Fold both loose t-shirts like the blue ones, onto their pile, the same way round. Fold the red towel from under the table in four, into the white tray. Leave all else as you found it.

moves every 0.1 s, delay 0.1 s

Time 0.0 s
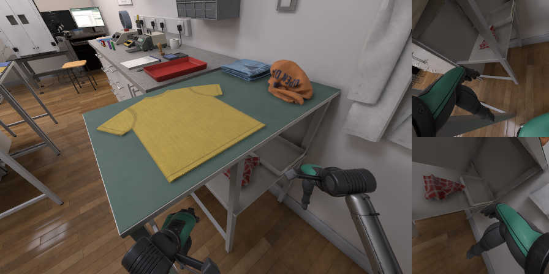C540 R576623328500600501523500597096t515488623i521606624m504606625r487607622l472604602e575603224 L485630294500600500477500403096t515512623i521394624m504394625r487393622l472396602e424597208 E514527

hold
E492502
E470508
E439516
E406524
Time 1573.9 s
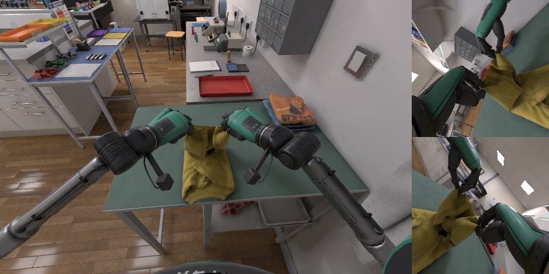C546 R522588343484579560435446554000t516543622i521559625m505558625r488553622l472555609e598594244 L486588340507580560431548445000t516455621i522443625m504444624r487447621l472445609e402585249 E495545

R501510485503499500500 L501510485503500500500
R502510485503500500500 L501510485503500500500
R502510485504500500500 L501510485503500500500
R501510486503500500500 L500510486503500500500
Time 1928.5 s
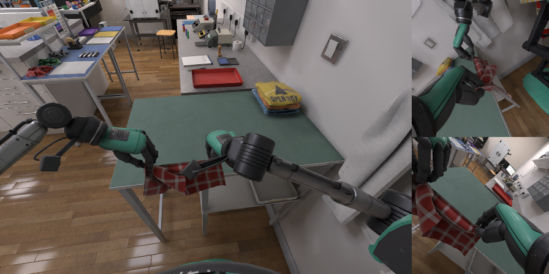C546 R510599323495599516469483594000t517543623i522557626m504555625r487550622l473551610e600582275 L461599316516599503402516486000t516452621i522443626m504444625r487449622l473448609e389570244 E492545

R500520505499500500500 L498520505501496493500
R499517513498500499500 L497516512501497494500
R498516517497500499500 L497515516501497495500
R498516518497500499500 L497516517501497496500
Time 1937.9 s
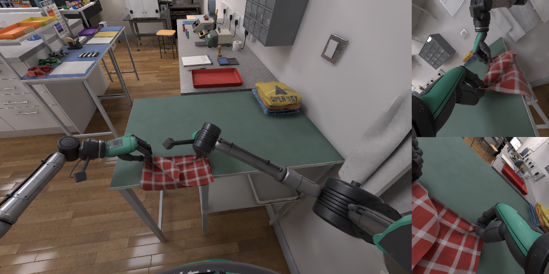C546 R497623348500600500486500599000t517543623i522557626m504555625r487550622l473551610e577587286 L449622342543588519419547466000t516452621i522443626m504445625r487449622l473448609e401584246 E492545

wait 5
L499500501499500503500t502485492i498515494m501507496
L498500501498500505500t501494498i498509497m500503498r500497500l500497500
L498499501t499512502i499498499m500494499r501493500l499489500
L497497501t499512503i499499500m500497500r500493500l500494500e495495502
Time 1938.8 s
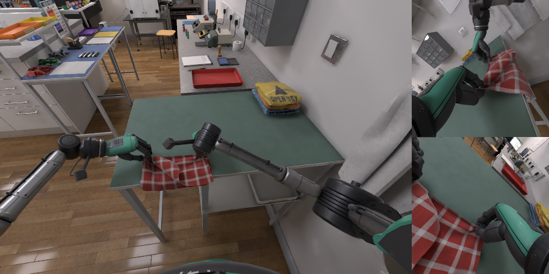C546 R497623348500600500486500599000t517543623i522557626m504555625r487550622l473551610e577587286 L448622342540590517417544465000t516452621i522443626m504445625r487449622l473447609e400583246 E492545

L497493502500500501500t500519503i499493499m500492500r500493499l501493500e495494503
L498488504t500517502i500488500m500489501r500489500l501491500
L498486505i500490500r500489500
L497487505t500501500i500499500m500499500r500496500l499496500
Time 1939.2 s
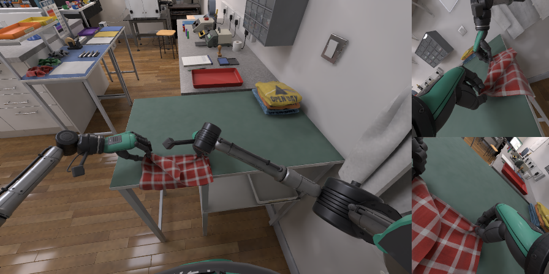C546 R498623348500600500486500599000t517543623i521557626m504555625r487549622l473551610e578587286 L447619344539591517416542465024t515473624i521434625m504433625r487436622l473434610e399580248 E492545

L499485506499498503500t500502500i500498500m500497500r500495500l499494500
L501483506497497506500t500506500i500494500m500494500r500493500l500491500
L502482505497496507500
L502483505497496507500
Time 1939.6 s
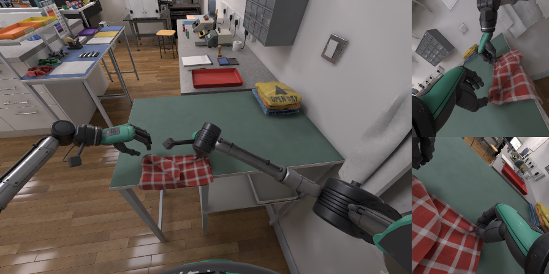C546 R498623348500600500486500599000t517543623i521557626m504555625r487550622l473551610e578587285 L446613346534593516415538462031t515476624i521430625m504429625r487430622l472427610e397578250 E492545

L502482505497496506500
L502483505497497506500r500499500
L501490503498498504500
hold
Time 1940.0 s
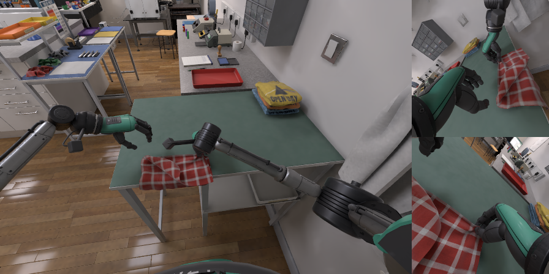C546 R498623348500600500486500599000t517543623i521557626m504555625r487550622l473551610e577587286 L447606348524596513415527456040t515481624i521426625m504426625r487426622l473423610e395574253 E492545

L500500500
hold
L502500500t500497500i500502500m500503500r500503500l500501500
R500499500500496500500 L513500500499500502500t500491500i500508500m500509500r500509500l500506500
R501500500500491500500 L524501501498499504500t500488500i500511500m500512500r500512500l500510500
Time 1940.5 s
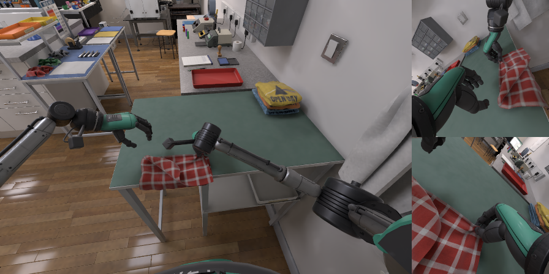C546 R498623348500600500486500599000t517543623i521557626m504555625r487550622l473551610e578587286 L447605348523597513415526455039t515480625i521426625m504426625r487426622l473423610e395573254 E492545

R501500499500488500500 L529502502497498505500t500488500i500511500m500511500r500512500l500510500
R501500499500488500500 L529502501497498505500t500497499i500501500m500501499r500505500l500508500
R500499499500489500500 L529502501498499505500t501488496i500505498m500503498r500503500l500506500
R500499499499489500500 L528501500498499505500t500497500i500504500m500505500r500504500
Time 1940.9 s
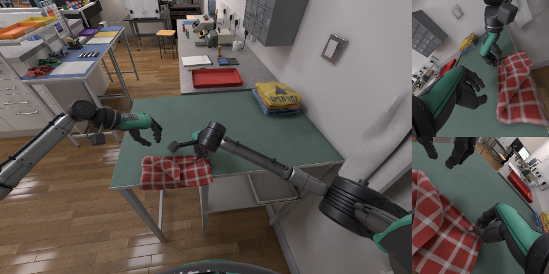C546 R498623348500600500470500595000t517543623i521557626m504555625r487550622l473551610e581585286 L458606349516598509414518452015t515468624i521437625m504438625r487439622l473434610e399574258 E492545

R500500499499488500500 L525504496498499505500t500500501i500503501m500503501r500506500l500506500
R500500500500488500500 L523507492497499505500t499502502i500502501m500503501r500506500l500506500
R501500500500489500500e509493503 L523508490497500505500t500498501i500505500m500505500r500506500l500506499
R500499500500489501500 L523508490497500505500t500496500i500506500r500505500l500506499
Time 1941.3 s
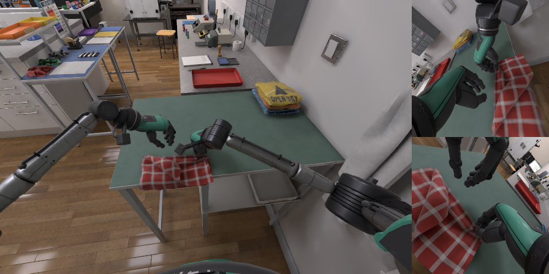C546 R498623348501600500452500588000t516544623i521557626m504555625r487549622l473551610e585582287 L471609347507600505414509450009t515465624i521441625m504442625r487445622l473442610e404575264 E492545

R500500500500489501500 L522508490497500505500t500495500i500505500m500505500l500504500
R500500500500489500500 L521509491498500505500t500494500i500506500m500505500
L514513494499500503500t500495500
R501499500500498500500 L505516496t500493498i500505498m500503499
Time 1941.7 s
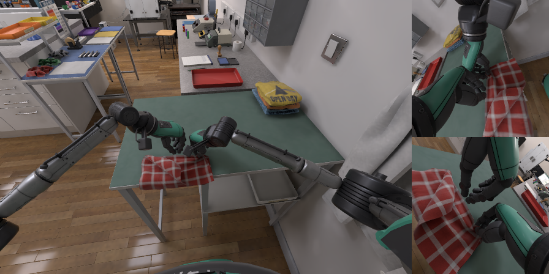C546 R497623348500600500440500580000t516544623i521557626m504555625r487550622l473551610e587581287 L479612343500600501413501450000t515460625i521447626m504448626r487449622l472447609e407576266 E492545

L501518497t501487495i499508497m500503498
L500517497t501486495i499508497m500503498
R500500500 L497511494t501491497i499506498m500502499
L493505490t501497499i500504499m501500500
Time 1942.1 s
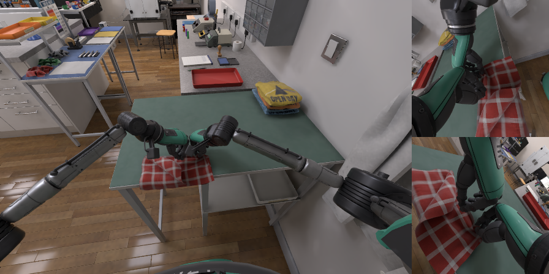C546 R498623348500600500438500579000t516544623i521557626m504555625r487550622l473551610e587580287 L480619342500600501413500450000t514456624i521448626m504450625r487449622l473447609e409579265 E492545

L490502489t501498499i500503499e488496491
L489502488t501497499i499505498m500502500r500502500l500501500
L489502488t502486495i499509496m500504498r500504500l500504500
L490501488t503475489i498513494m500507497
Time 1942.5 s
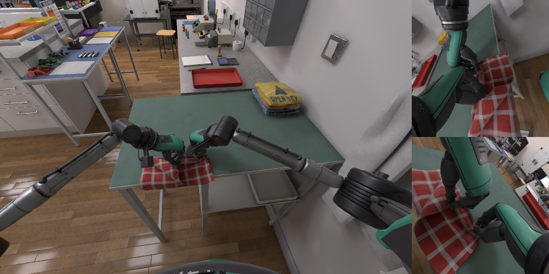C546 R498623348500600500438500579000t516544623i521557626m504555625r487550622l473551610e587581287 L476621337500600501413500450000t514459624i521450625m504450625r487450622l473447609e404578260 E492545

L489500488t504470486i498515493m501507496
L487501487
L486500486
L486500485
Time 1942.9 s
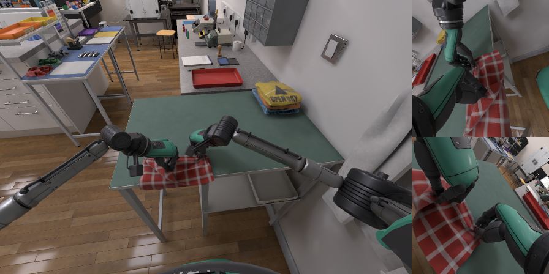C546 R498623348500600500438500579000t516544623i521557626m504555625r487550622l473551610e587581287 L471622332500600501413500450000t514455623i522451625m504451625r487453622l473451609e399577255 E492545

L486500485499500500500m500508496
L486501486
L486500486t504475487
L486500486
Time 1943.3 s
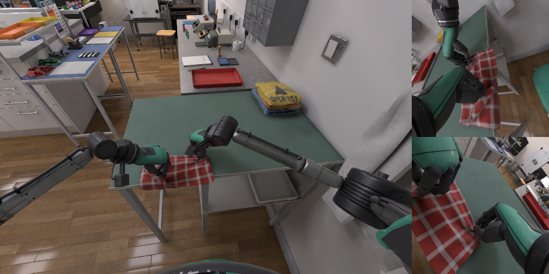C546 R498623348500600500438500579000t516544623i521557626m504555625r487550622l473551610e587581287 L464622324500600501413500450000t514453623i523451625m503451625r487453622l473451609e392573246 E492545

L486500486t505476488
L487500485
L486500485
L486501486
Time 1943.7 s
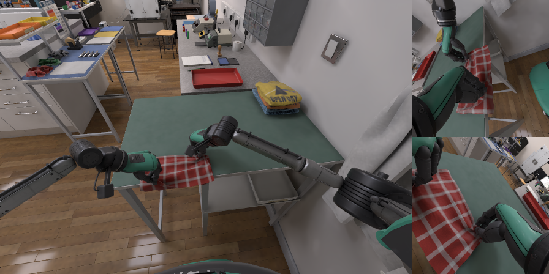C546 R498623348500600500438500579000t516544623i521557626m504555625r487550622l473551610e587581287 L458622318500600501413500450000t514452623i523451625m503450625r487453622l473451609e387569239 E492545

L487501486
L486500486
L486500485
L486500485
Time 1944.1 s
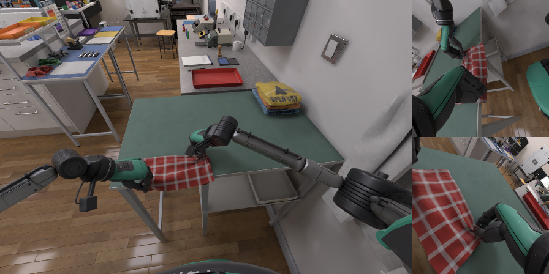C546 R498623348500600500438500579000t516544623i521557626m504555625r487550622l473551610e587581287 L453622312500600501413500450000t514452623i523451625m503450625r487453622l473451609e384564234 E492545

L486500486
L487498487
L489488492
L490477497
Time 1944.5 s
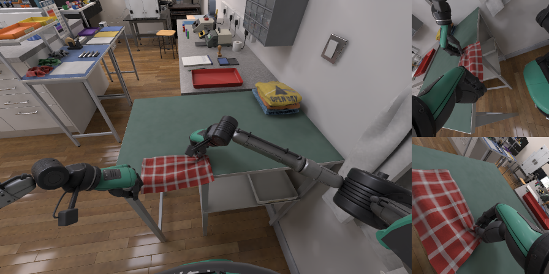C546 R498623348500600500438500579000t516544623i521557626m504555625r487550622l473551610e587581287 L446621306500600501413500450000t514452623i523451625m503450625r487453622l473451609e379554228 E492545

L491471500
L492473500t502495498i497504498m501502499r500496500l500496500
L496484500t501499499i498502499m501501499
L498495500t501501500i499501500m501500500
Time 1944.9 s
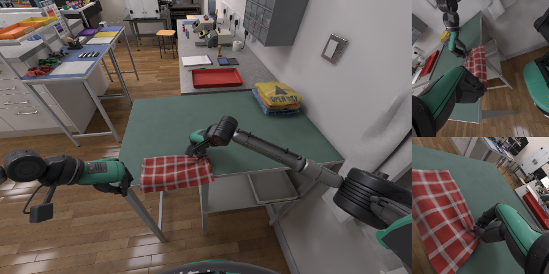C546 R498623348500600500438500579000t516544623i521557626m504555625r487550622l473551610e587581287 L443611305500600501413500450000t514453623i523450626m503450625r487452622l473450609e377547226 E492545

Lt501500500m499500500
Lt501499499m499500500
Lt501499499i500502499
Lt501499499
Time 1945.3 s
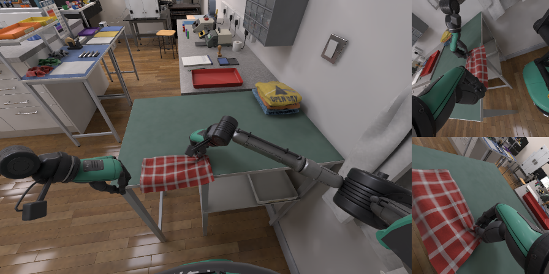C546 R498623348500600500438500579000t516544623i521557626m504555625r487550622l473551610e587581287 L442610305500600500413500450000t513456623i522449626m503449625r487449622l473447609e377546226 E492545

Lt501498499m501501500
R500500500500502500500
R500500501500507500500
R500500501500512500500
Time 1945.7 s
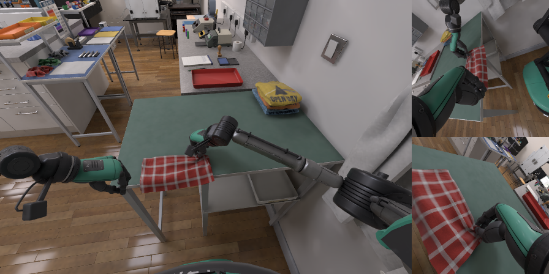C546 R498623348500600500441500580000t516544623i521557626m504555625r487550622l473551610e587581287 L442610306500600500413500450000t514456623i522449626m504450626r487449622l473447609e377546226 E492545

R500500500500514500500
R499500500500514500500
R499500500500514500500
R499500501500513500500t502521490i498483493m500493497
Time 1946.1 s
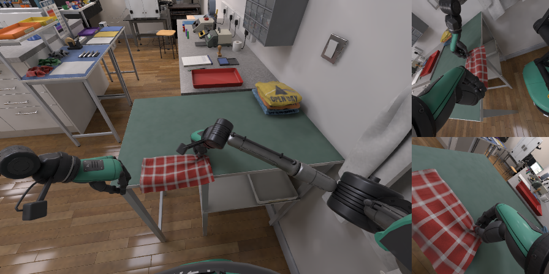C546 R498623348500600500456500590000t516544623i521557626m504555625r487549622l473551610e584583286 L442610306500600500413500450000t514456623i522449626m504450626r487449622l473447609e377546226 E492545

R500499503501511500500t500511495i499490495m500498498r500504500l499504500
R500499504501508500500t499498500i500498498m500502500r500507500l500507500 Lm500501499
R499499505t499485502i501507500m500510501r500515501l499514500
R499496505t499489502i500502499m500504500r500508500l499508500
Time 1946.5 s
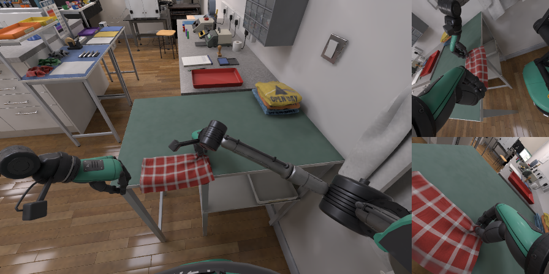C546 R498623349500600500472500596000t516543622i521558626m504556625r487553622l472555610e581585286 L442610306500600500413500450000t514456623i522449626m504450626r487449622l473447609e377546226 E492545

R499490504t499486501i500508500m500508500r500508499l500508500
R499486503t500490500i500508500m500508500r500508499l501508500
R499484503t500493500m500507500l501508500
R499483501t500499500i500502500m500502500r500503500l500503500
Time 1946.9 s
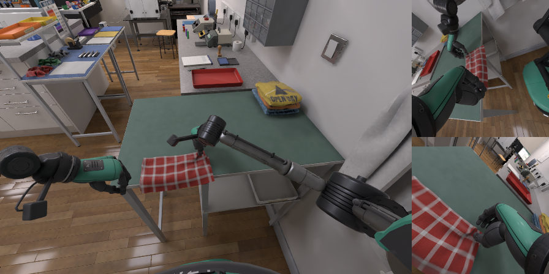C546 R497619351500600500472500596023t515528624i521565625m504566625r487565621l472567610e579584288 L442610305500600500413500450000t514456623i522449626m504450625r487449622l473447609e377546226 E492545

R498482498502499501500t500495500i500505500m500505500r500505500l500506500
R497481496505498501500t500494500i500506500m500506500r500506500l500506500e506495503
R498480496506498501500 L501499500
R498483496504498501500 Lt500499499
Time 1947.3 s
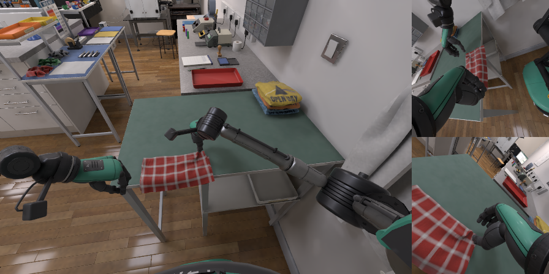C546 R496612351499600504471496596035t515522624i521572625m504572625r487572621l472575610e580582289 L442610305500600500413500450000t514456623i522449626m504450625r487449622l473447609e377546226 E492545

R499491498502499501500
hold
R500500500
hold
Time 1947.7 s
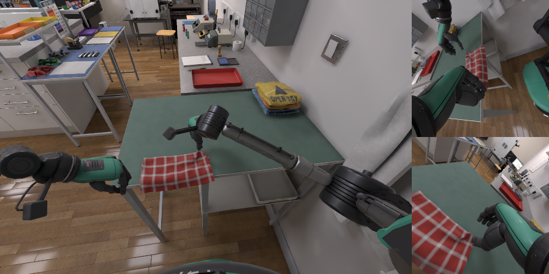C546 R496607350497600508469491595040t515519624i521574625m504575625r487575621l472577610e581582290 L443610306500600500413500450000t514457622i522449626m504450625r487449622l473447609e377547226 E492545

R498500494502499501500t500495500i500505500m500504500r500505500l500505500 L500499504500501500500i500501500r500499500
R492499481508496503500t500493500i500507500m500507500r500507500l500507500 L501498513500504500500t500504501i501496501m500496501r500496500l500496500
R486499469513495505500l500506499 L502497520500507500500t500510501i500492500m500490501r500493500l500494500
R484498465514494506500 L503496523500508500500t500513501i500489501r500493499l498490500
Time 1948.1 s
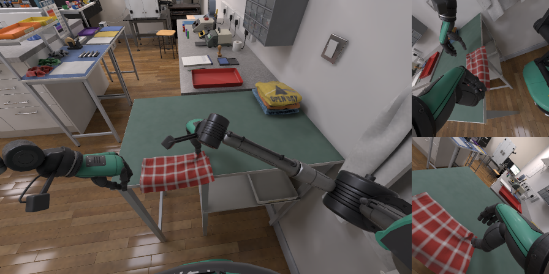C546 R493607345494599516466483593050t515514624i521580625m504580625r487580621l472582610e583583287 L443609309500600500411500454000t514458623i523447626m504448625r487447622l473445609e378550228 E492545

R484498464514494506500 L503496523500508500500t500509501i500490501m500493500r500492500l499492500
R485499465514494506500i500501500l500501500 L503496523500508500500i499495500l500495500
R485502466514494506500t500496500i500504500m500503500r500504500l500504500 L503497523500507500500t501502500i499497499m500497499r500495500l501496500
R484508470513496506500t500494500i500505500m500505500r500506500l501503501e502510482 L505499521501506500500t501505500i499495499m500493500r500494500l501494500
